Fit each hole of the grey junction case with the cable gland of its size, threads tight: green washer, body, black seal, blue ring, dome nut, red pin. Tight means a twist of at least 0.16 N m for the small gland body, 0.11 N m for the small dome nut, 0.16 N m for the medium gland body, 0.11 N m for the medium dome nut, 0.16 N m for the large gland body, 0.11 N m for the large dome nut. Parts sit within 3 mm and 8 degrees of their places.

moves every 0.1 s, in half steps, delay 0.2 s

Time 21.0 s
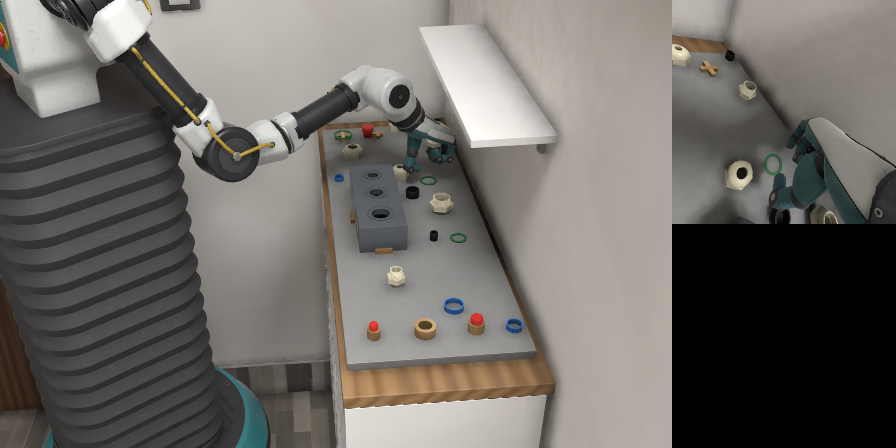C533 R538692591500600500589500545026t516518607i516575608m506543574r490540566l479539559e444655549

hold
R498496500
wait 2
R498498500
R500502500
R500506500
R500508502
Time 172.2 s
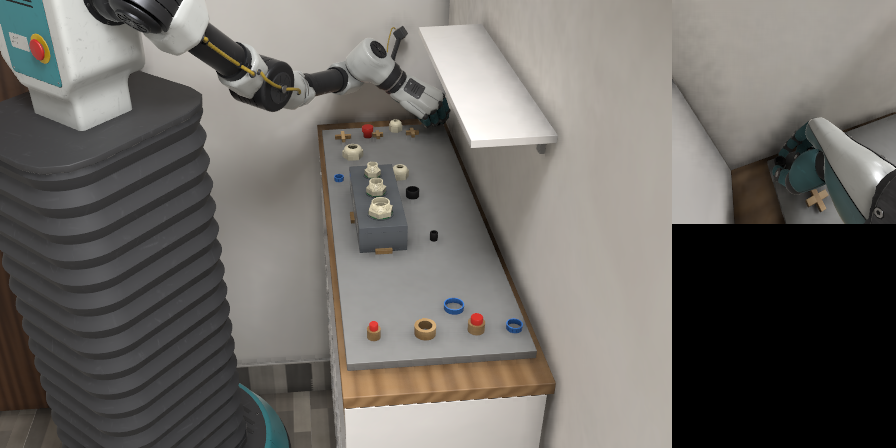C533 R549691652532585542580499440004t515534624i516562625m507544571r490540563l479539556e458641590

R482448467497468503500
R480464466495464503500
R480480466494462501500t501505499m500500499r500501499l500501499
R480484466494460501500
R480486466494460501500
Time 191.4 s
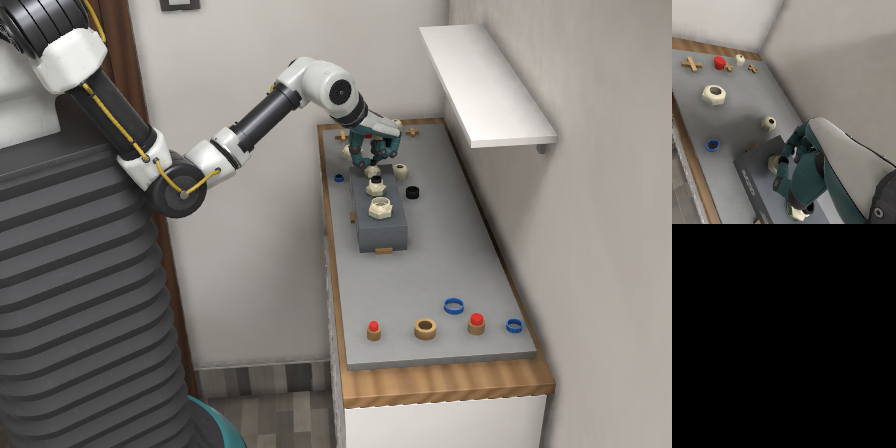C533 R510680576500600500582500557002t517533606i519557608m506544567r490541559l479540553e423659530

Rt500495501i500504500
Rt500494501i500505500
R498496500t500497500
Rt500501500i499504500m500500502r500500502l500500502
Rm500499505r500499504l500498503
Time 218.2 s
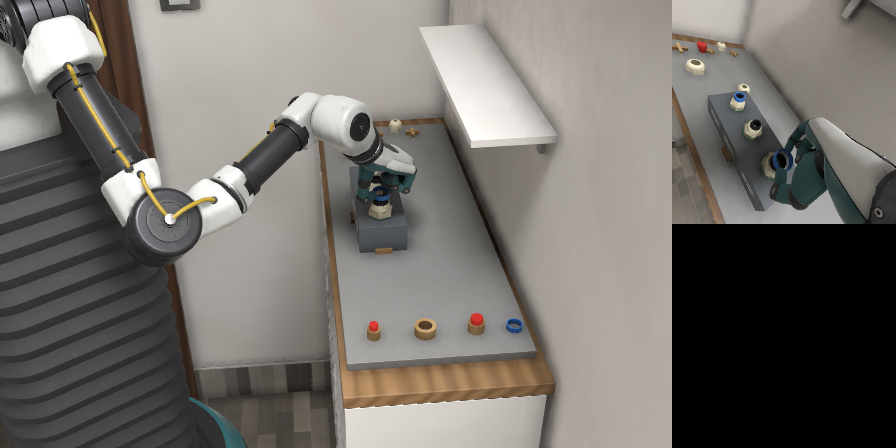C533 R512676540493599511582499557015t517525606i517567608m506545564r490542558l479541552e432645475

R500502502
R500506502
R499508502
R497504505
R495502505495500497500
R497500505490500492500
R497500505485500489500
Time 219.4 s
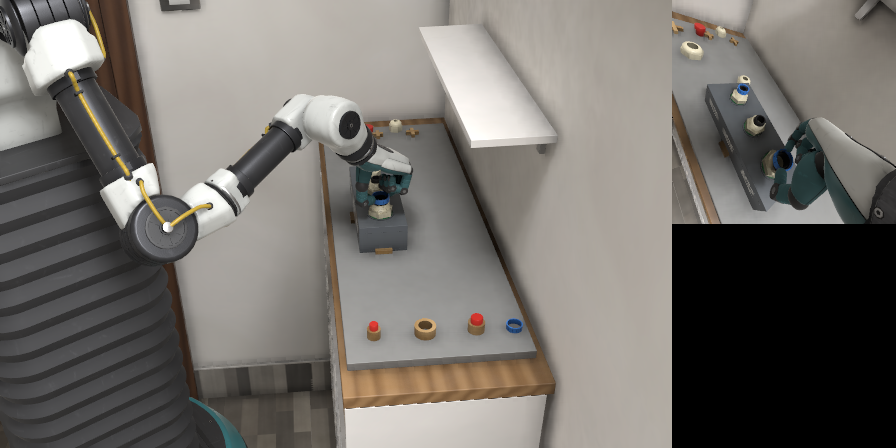C533 R512679540501600501582499557015t517525606i517567608m506545564r490542558l479541552e428652482

R499498502
R499496502
hold
hold
hold
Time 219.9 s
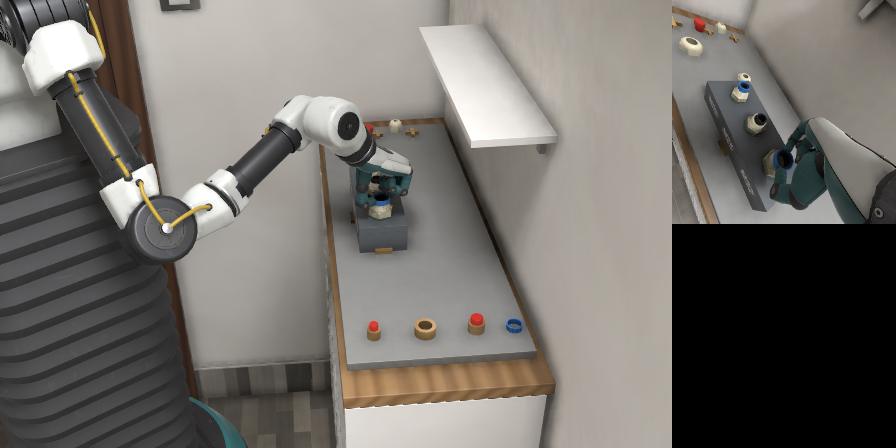C533 R512679540501600500582499557015t517526606i517567608m506545564r490542558l479541552e428652484

hold
Rr499501499
R498498500t500501500i500498500
Rt500499500i500501500r500499500
Rt500497500i500502500r501499500
Rt500495501i500504499
Rt499495501
Rt499498500i499503500m500499503r500500502l500500502
Rm500499506l500499502
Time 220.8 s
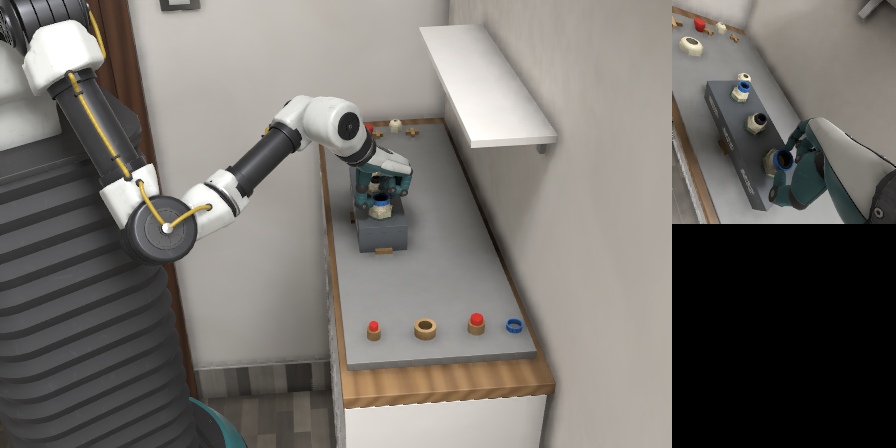C533 R512680540501600500582499557021t517521607i517571607m506545564r491541557l479541552e428652483

Rm500499507r499499505l501497503
Ri500501500m500500506l501498503
R499496502r500499504
R500482500500502500500m500500502r500501503l500500502
R501462498500504500500t500501500i500499500m500500502r500500503l500501503
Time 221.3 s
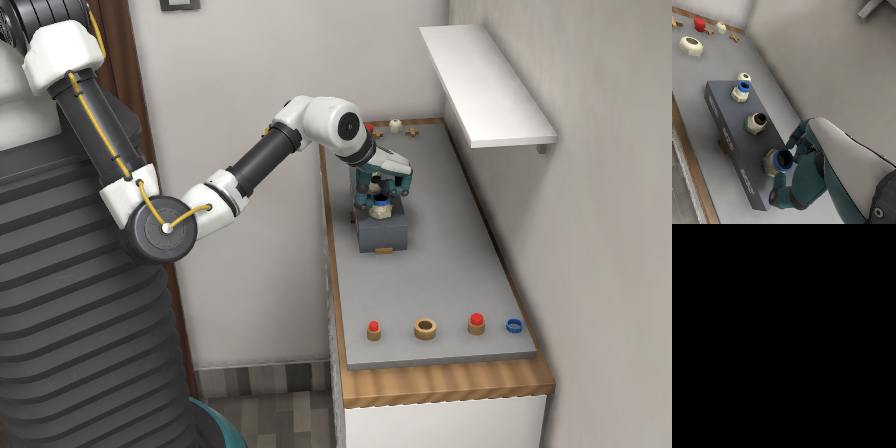C533 R512680540501600500582499557023t516520607i516573608m506543572r490540562l479538556e428652483

R510452483502512501500t500503499i500498499m500500501l500501502
R525460466507524503500t501505499i501496499m500500497r500500498l500501499
R535478449509534504500t500502500i500499500m500500499r499500500l500500501
R540494443509538504500t500503500i500497500m500500498r500500498l500500499
R540502443509538504500t500498500i499501501m500500502r500500502l500500501
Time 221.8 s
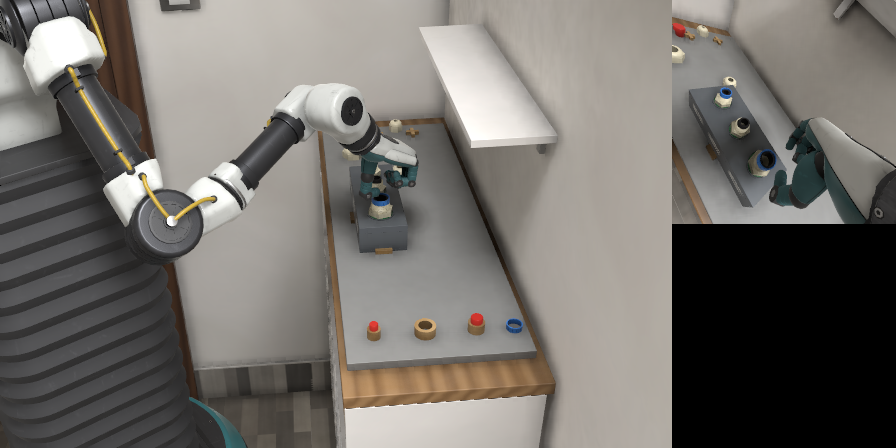C533 R515672536500600503588499548018t516524606i517571607m506543572r490540564l479539558e431648478

R540504443509540504500i500501501
R540506443509540502500
R538508444509540502500
R538508444510538500500
R540506442510540500500
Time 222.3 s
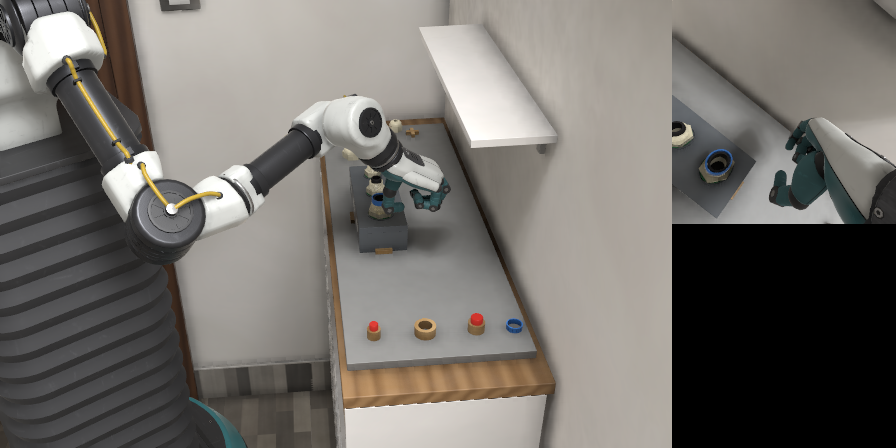C533 R525674522499599511599500517020t516522606i517571608m506543574r490540566l478539559e434639469

R540506442510540500500
R538506444508538498500
R539506446508538498500
R539506446509540496500
R538508444509540496500
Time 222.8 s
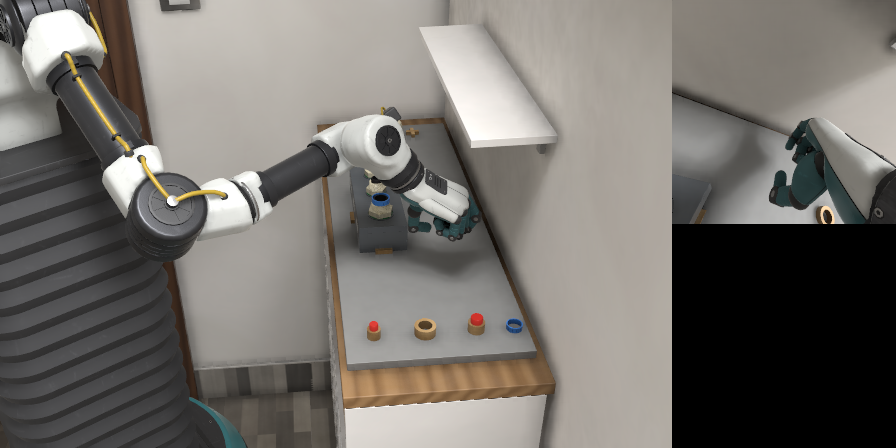C533 R535676508503598519599500485020t516522606i517571608m506543574r490540566l478539559e436636466

R536508442509540496500
R536506444507538496500
R537506446507540496500
R537508446507540494500
R536508444509540494500
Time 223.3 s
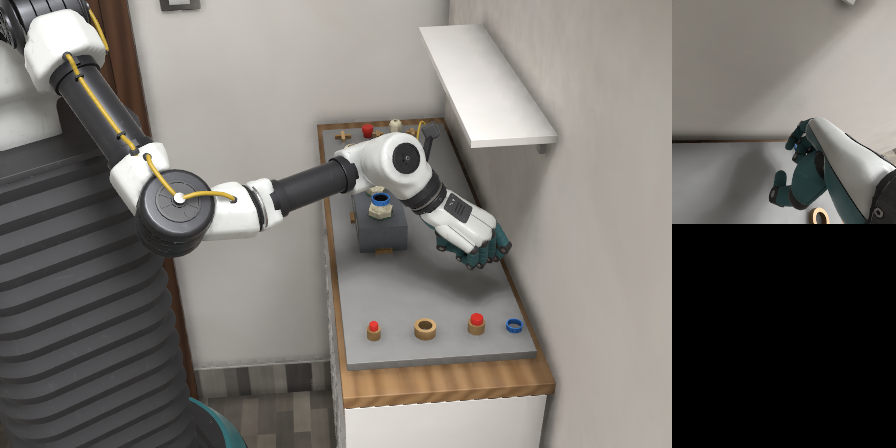C533 R545678494513596524589500453020t516522606i517571608m506543574r490540566l478539559e438635468

R536510444506538492500
R536516444506540492500
R532530452504536493500
R528548461504530493500
R517556476503518495500
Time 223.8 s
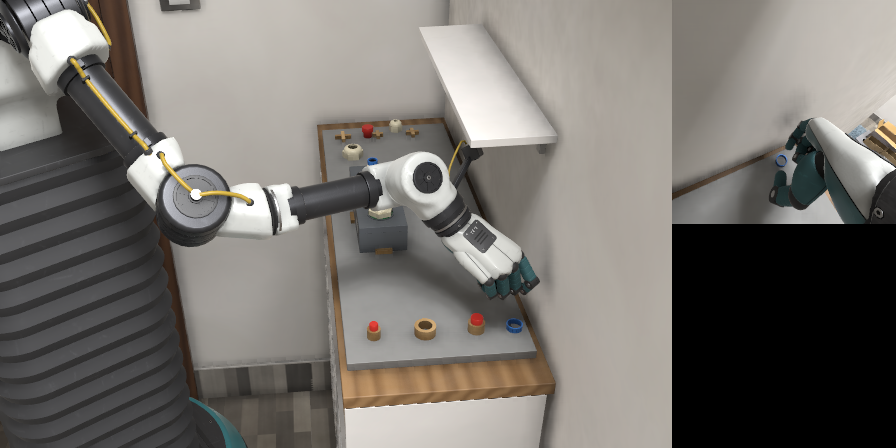C533 R555682480526593524569500427020t516522606i517571608m506543574r490540566l478539559e443637476

R506550490
R498530500
hold
hold
R498496500
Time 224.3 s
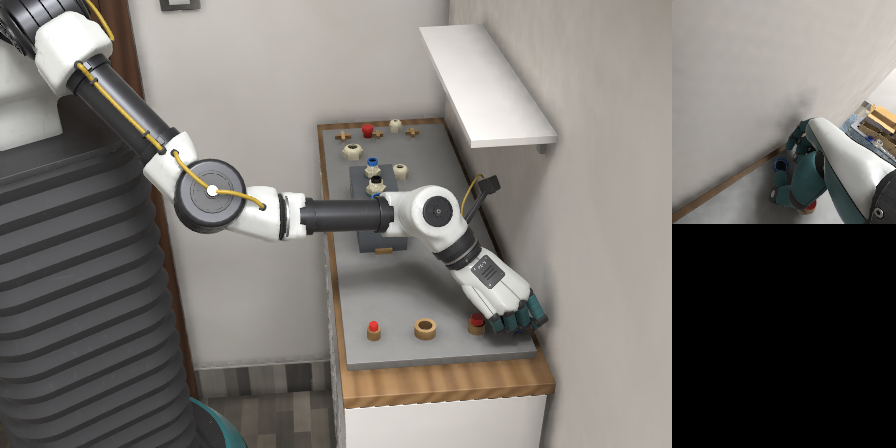C533 R558693476530592523560500420020t516522606i517571608m506543574r490540566l478539559e447640485

hold
hold
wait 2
R496494501500502500500
R496492499
hold
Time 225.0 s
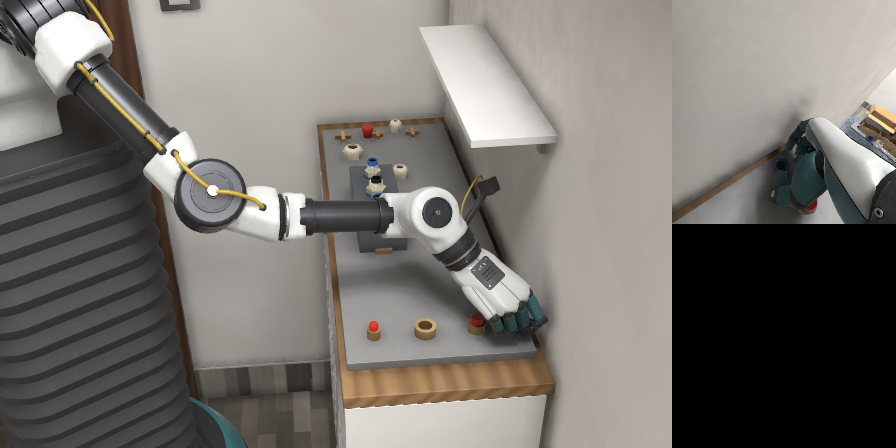C533 R559693476531592523560500420020t516522606i517571608m506543574r490540566l478539559e447640486

hold
hold
R499510502
R499522502
R497526503
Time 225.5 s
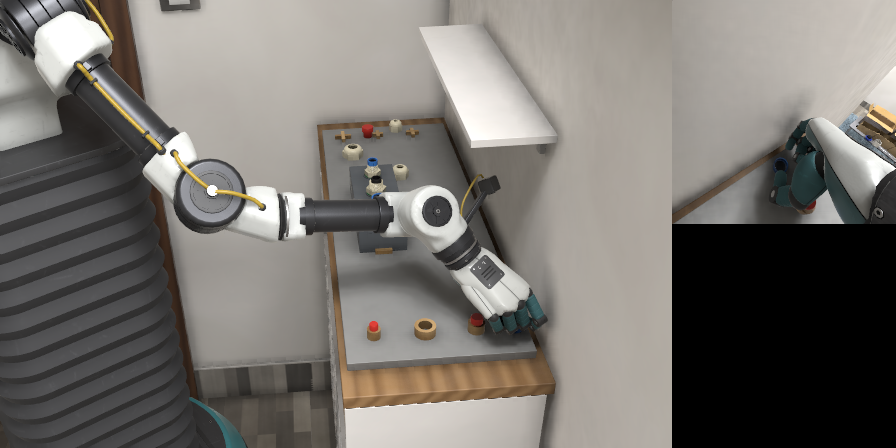C533 R558693476531592523560500420020t516522606i517571608m506543574r490540566l478539559e447640485

R496520501
R496510501
hold
hold
Rt501505500i501495500
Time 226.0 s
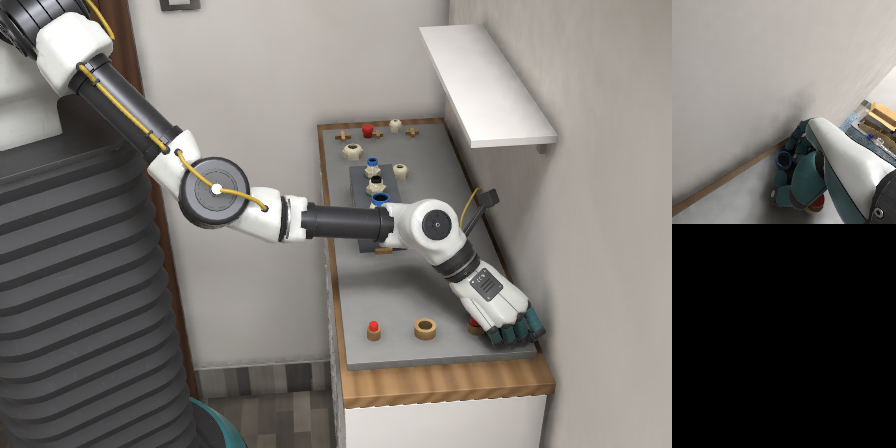C533 R558698476531592523560500420020t516522606i517571608m506543574r490540566l478539559e448641489

hold
Ri501495500
Ri500495500
Rt500501500i500495500
Rt500502500i500497500
Rt500500499i500499499r500500499
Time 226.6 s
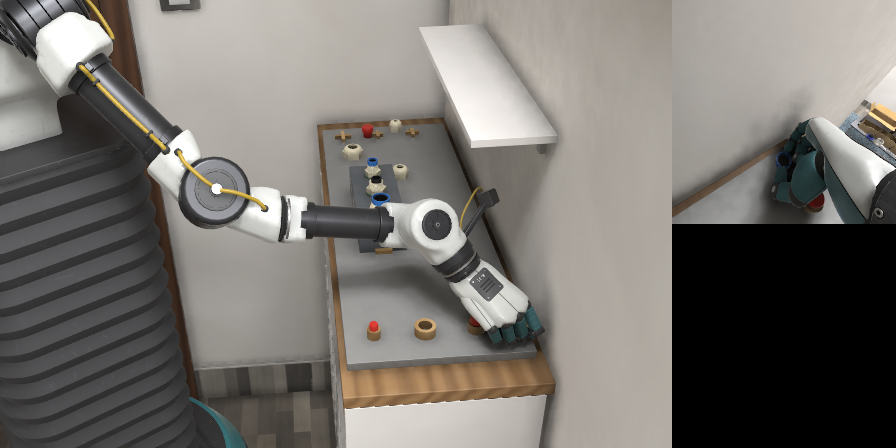C533 R558698476531592523560500420012t517527606i518565608m506543574r490540566l478539559e448640489

Rt500502499i501497498m500500497r500500497l501500498
R497494503
R497472505500498500500t500504499i500495498m500500497r500500497l501500497
R492448510498494500500m500500497r500500497
R482428527498484500500m500500497r500500497l500500498
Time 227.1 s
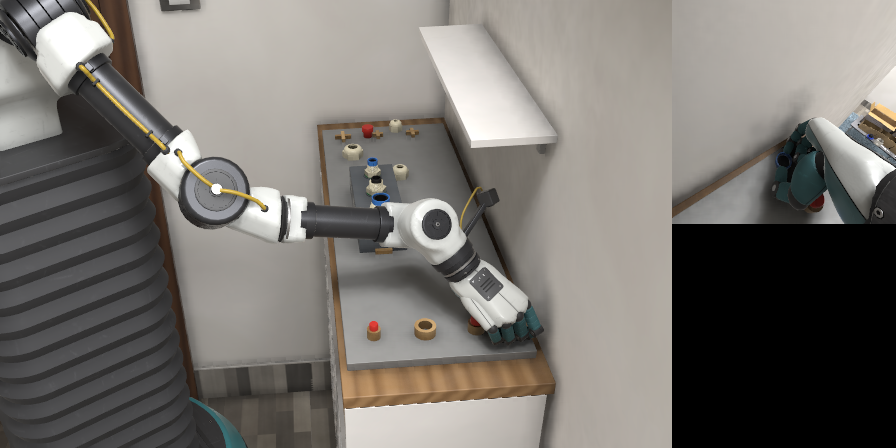C533 R558698476531592523560500420010t517528606i518563608m506543571r490540564l479539557e448640489

R467426551497472503500i501495498m500500497r500500497l500500498
R457440570497462503500m500500497r500500497l500501498
R452460579497458505500
R451476581497458505500m500501498r500501498l500501498
R453480583497456505500
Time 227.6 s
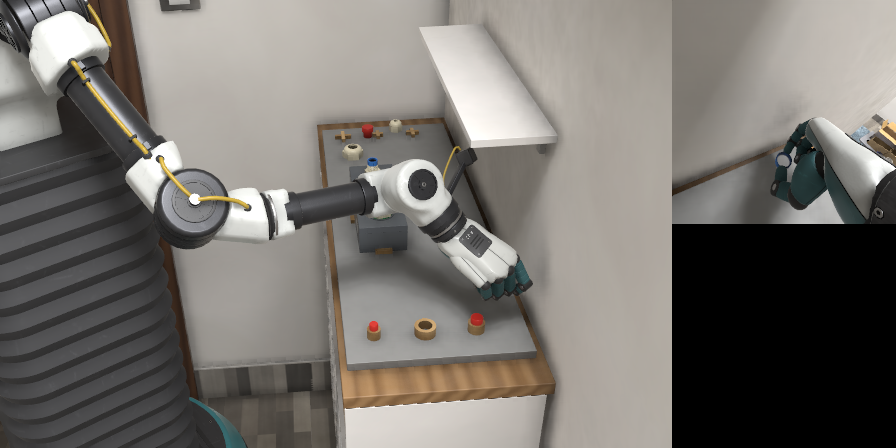C533 R552684486525593526574499433010t518529607i518564608m506543567r490540559l479540554e442639477

R453482583497456503500
R453482583497456503500m500500499r500502499
R453482583497458503500
R453480583495456503500
R453482581494458501500
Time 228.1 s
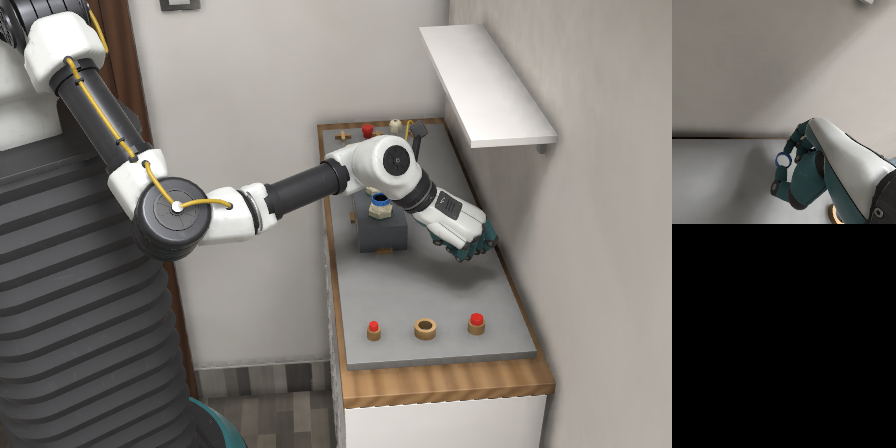C533 R541680506513595529593499463010t518529607i518564608m506544565r490542557l478541552e436639471

R453482583496458501500
R453482583496458501500
R453480583496456501500
R453480583496456501500
R453480583496458499500
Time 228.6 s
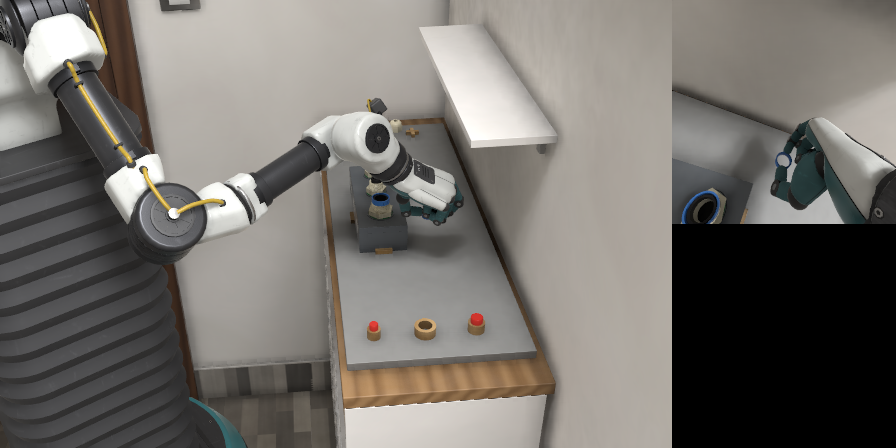C533 R529676525502596527600499497010t518529607i518564608m506544564r490543557l478541552e434643473

R455480582494458499500
R453480583494458499500
R453482583496458499500
R453486581496458499500
R457496573496462499500
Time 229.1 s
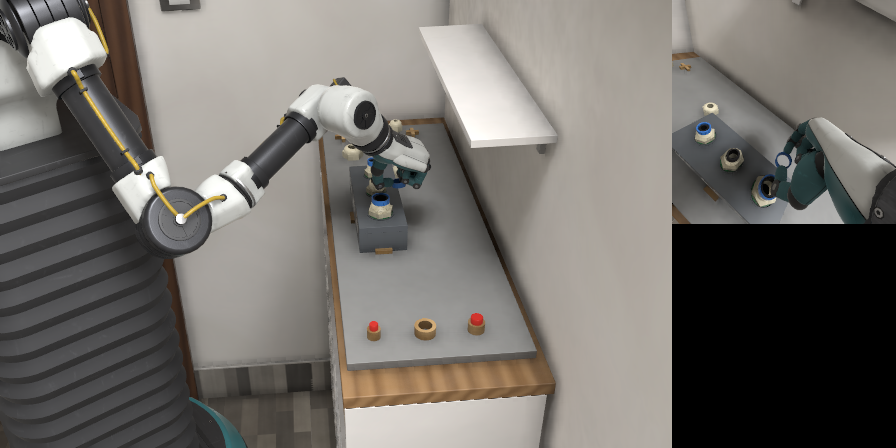C533 R518672545493597522595499532010t518529607i518564608m506544564r490543557l478541552e433649483

R464506566498466499500
R473522545498478499500
R485528524500488500500
R494522508500496500500
hold
